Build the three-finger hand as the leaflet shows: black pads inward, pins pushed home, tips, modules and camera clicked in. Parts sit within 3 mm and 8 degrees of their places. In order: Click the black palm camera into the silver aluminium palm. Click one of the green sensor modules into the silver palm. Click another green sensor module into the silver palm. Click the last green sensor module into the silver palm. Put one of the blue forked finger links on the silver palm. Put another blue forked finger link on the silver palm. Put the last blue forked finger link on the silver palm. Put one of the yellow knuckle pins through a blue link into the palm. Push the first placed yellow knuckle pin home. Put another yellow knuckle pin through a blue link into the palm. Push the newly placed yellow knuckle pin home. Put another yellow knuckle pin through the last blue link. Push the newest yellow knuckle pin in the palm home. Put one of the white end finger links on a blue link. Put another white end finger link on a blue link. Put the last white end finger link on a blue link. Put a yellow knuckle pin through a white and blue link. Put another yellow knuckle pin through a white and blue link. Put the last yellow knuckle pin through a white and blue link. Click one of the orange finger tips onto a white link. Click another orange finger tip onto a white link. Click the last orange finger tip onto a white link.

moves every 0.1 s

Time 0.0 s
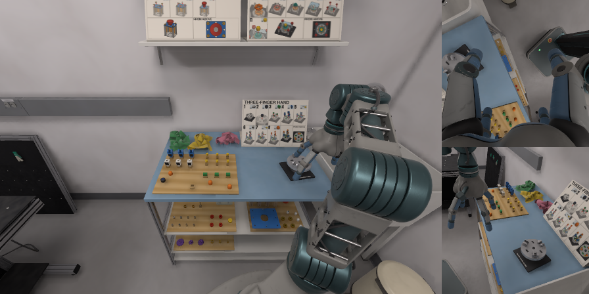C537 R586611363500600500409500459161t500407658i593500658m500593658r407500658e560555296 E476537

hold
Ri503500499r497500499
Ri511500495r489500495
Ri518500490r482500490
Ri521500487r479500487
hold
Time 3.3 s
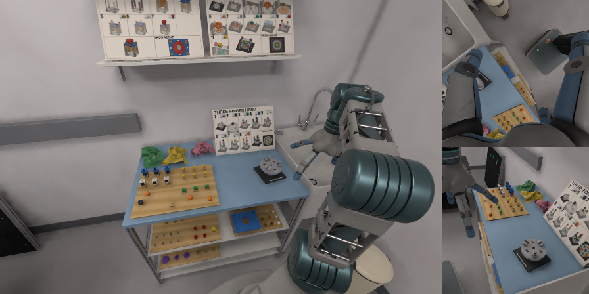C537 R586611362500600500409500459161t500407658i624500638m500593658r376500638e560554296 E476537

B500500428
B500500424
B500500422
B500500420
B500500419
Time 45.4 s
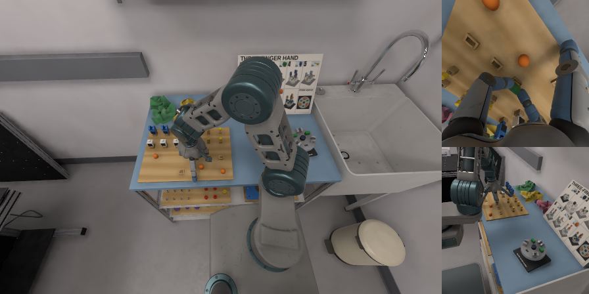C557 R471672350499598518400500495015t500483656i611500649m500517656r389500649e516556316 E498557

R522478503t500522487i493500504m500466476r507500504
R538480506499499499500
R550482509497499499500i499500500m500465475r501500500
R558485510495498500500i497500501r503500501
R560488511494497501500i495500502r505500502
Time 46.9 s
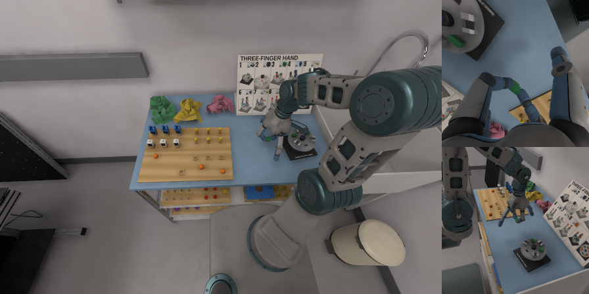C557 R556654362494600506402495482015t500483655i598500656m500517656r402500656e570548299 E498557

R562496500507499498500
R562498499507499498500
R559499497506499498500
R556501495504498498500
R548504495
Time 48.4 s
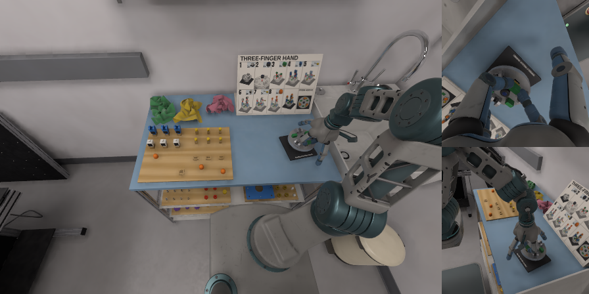C557 R598660360496598518402500479015t500483655i598500656m500517656r402500656e585550295 E498557

hold
R499501500
R499502500
R500504500
R500505499
R500505499
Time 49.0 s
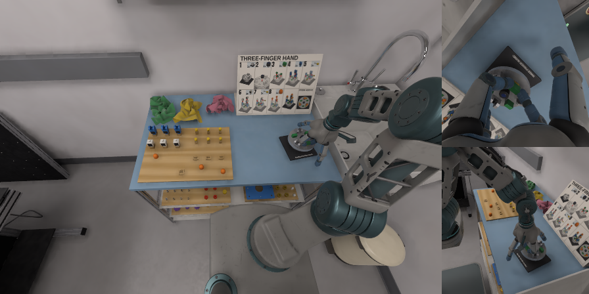C557 R598661360496598518402500479015t500483655i598500656m500517656r402500656e585550296 E498557

R500505500
R500506500
R500507500
R500507500t500521488i501500499m500464474r500500499
R500508500
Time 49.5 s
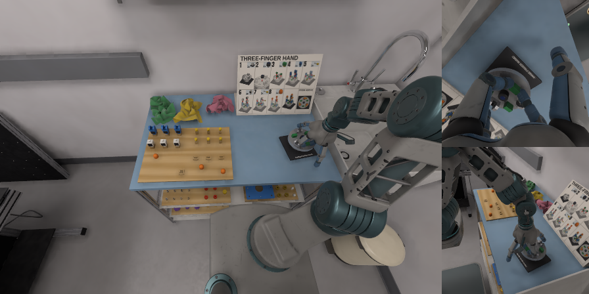C557 R598663360496598518402500479015t500483656i598500656m500517656r403500656e585551297 E498557

R500508500
Rt500522487i499500500m500464474
Rt500524485
Rr500500501
hold
Rm500464473
R500508500
R500509500
R500510500
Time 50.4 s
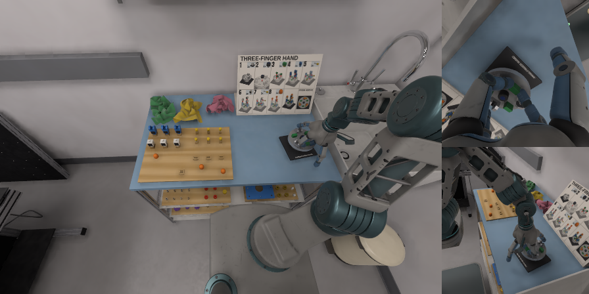C557 R598663360496598518402500479015t500483655i597500656m500517655r402500656e586551298 E498557

Rr499500499
R500511500
hold
Rr501500500
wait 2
R500506500t500513493m500480489
R500501500500500500500t500500501m500500501r499500500
R500500499t500498500m500502500
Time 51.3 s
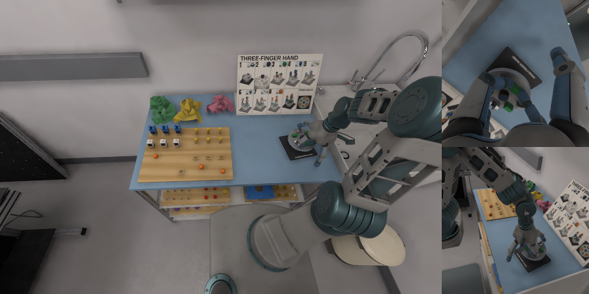C557 R598663360496598518402500479018t500482656i597500656m500518656r402500656e585551297 E498557

R500500499
R500496500t500500499m500500499
R500490501
R499487502
R499489502t500502499
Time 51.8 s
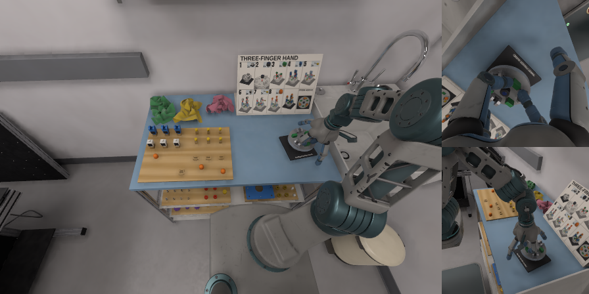C557 R598659360496598519402500479019t500481655i597500656m500519655r402500656e584550295 E498557

R500494502t500499501i511500494m500501501r489500494
R500498501t500497501i515500492m500503501r485500491
Rt500496502i519500488m500503502r485500491
Rt500496501i517500489m500503501r486500490
Ri512500491m500502501r487500490
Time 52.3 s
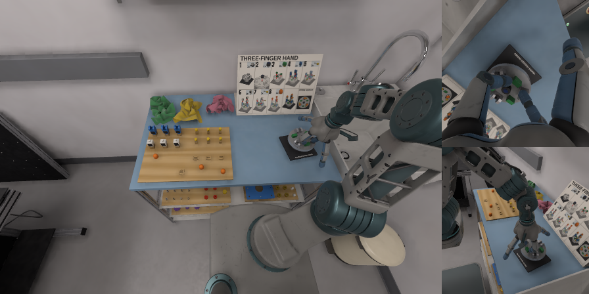C557 R597658361496598518402500479026t500477657i617500644m500522657r384500645e584550294 E498557

Rt500503501i509500493m500496501r490500491
hold
Rm500495500r497500497
Rt500505500m500494500
Rt500506500i501500499m500494500
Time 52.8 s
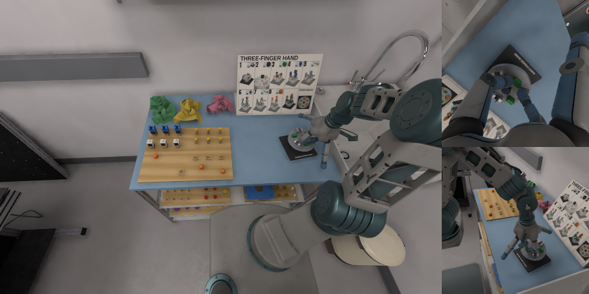C557 R597658360496598518402500479015t500482658i623500639m500517658r376500638e584550294 E498557

Rm500495500
Rt500506500m500494500
Rt500506500m500494500
Rt500506500m500494500
Rt500506500m500495500
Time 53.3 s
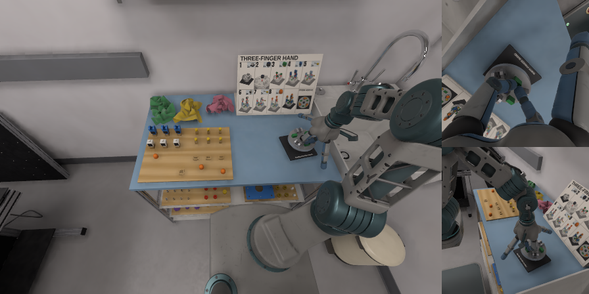C557 R597658360496598518402500479000t500491658i624500638m500509658r376500638e584550294 E498557

Rt500508496i499500501m500489494r502500502
Rt500517489i496500503m500474483r504500504
R500502500t500519487i494500505m500470479r506500505
R500504500t500527480i493500506m500460466r507500506
R500505500i493500505r507500505
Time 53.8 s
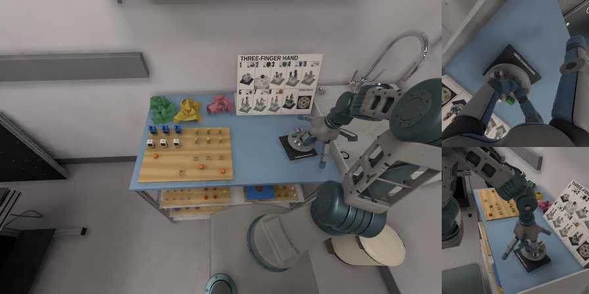C557 R597659361496598518402500478000t500494657i618500643m500506657r382500643e584550295 E498557

R501507500i493500505r507500505
R501508500i493500505r507500505
R501509500i493500505r507500505
R501511500i493500505r507500505
R501513500i493500504r507500504
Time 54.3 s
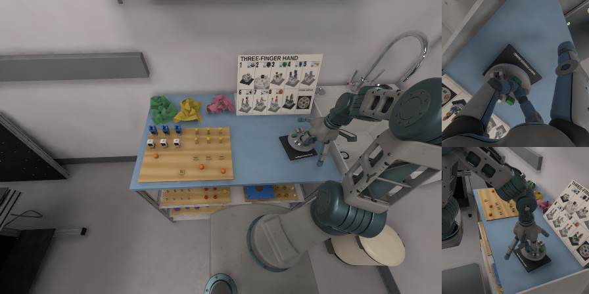C557 R598659361496598519402500478000t500494657i608500651m500506657r392500650e585550296 E498557

R501501501500500500500i493500504r507500504
Ri494500503r507500504
Ri494500503r507500504
Ri495500502r506500503
Ri496500502
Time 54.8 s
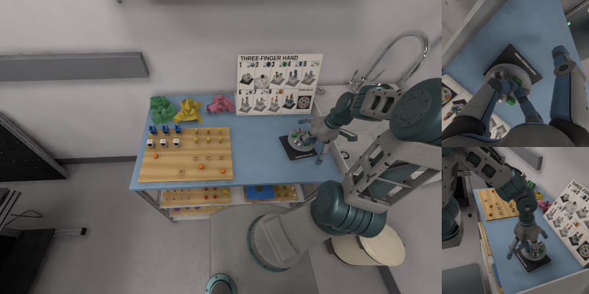C557 R597659361496598519402500478000t500494657i599500655m500506657r402500656e584550295 E498557

hold
R500501499
R500496498499500500500t500522484i503500499m500466472r497500498
R500487498t500504494i514500492m500488489r486500492
R498482501t500485501i521500486m500513499r481500488
R493485502t500480502i519500487m500521501r482500489
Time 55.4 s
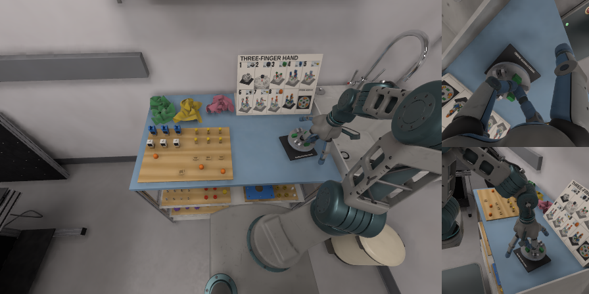C557 R597654360496598518402500478000t500491655i608500650m500507655r393500650e583549292 E498557

R483491506t500482502i514500490r487500490
R471495509i508500494r490500493
R458497512499501500500i505500496r493500494
R448498515498501501500t500499500
R443499515497502502500
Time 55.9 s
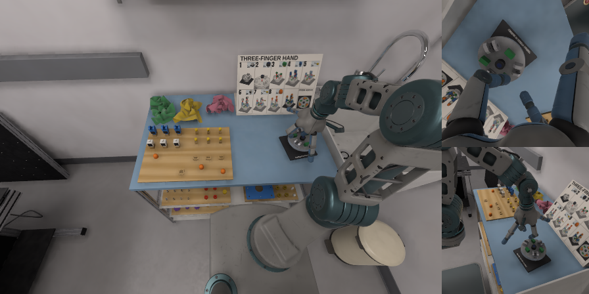C557 R580652365496598517402499479035t500473657i623500639m500527658r377500639e577548294 E498557

R442499515497502502500i501500499
R441500515497502502500
R441500515498502502500
R441501514498502502500
R440501512498502502500
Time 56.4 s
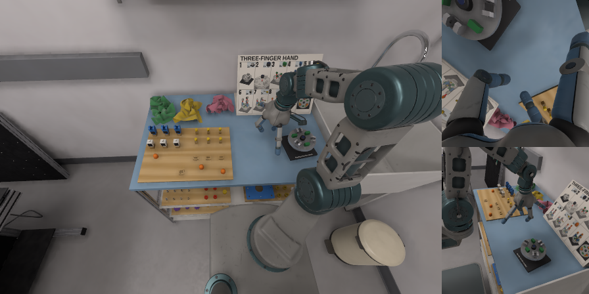C557 R549651373493599513401495484035t500473657i624500638m500527658r376500638e567549305 E498557

R440501512498503502500
R440502512497503501500
R441502512497502500500
R440502512498502500500
R440502511498502500500
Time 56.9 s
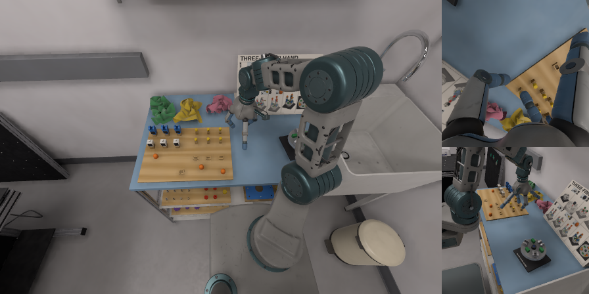C557 R518652379493599508401494489035t500473657i624500638m500527658r376500638e550551318 E498557

R440502510497502499500
R440503510497501499500
R440504509498501498500
R440504508498502498500e458517521
R440504508498502498500
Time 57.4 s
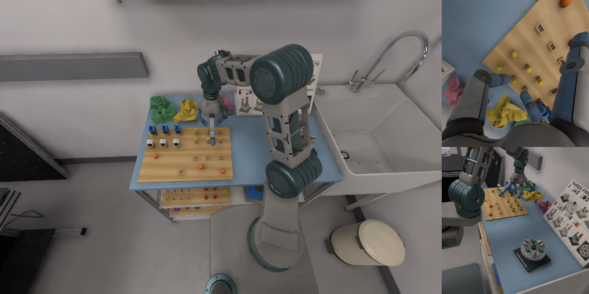C557 R486654384496600503400497493035t500473657i624500638m500527658r376500638e529558331 E498557

R440504507498502498500
R439505507499502498500
R443506506499501498500
R449506505500501499500
R458506504
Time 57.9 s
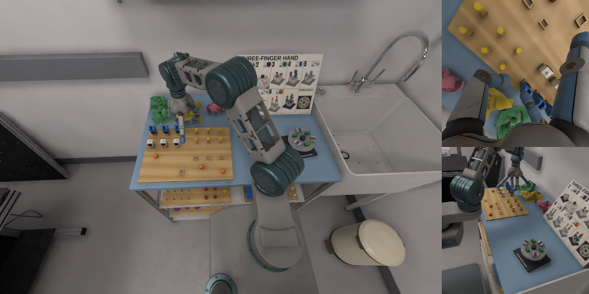C557 R456657387501600499400501496035t500473657i624500638m500527658r376500638e504569339 E498557

R468505503
R480507502
R491509501
R497508500
hold
